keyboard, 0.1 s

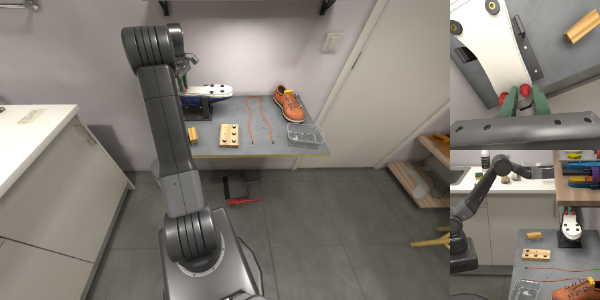R -201 437 788, 1 100 0, -33 0 -95, 25. Camera 608, 0 75 66, 100 0 0

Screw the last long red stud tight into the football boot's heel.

> q11
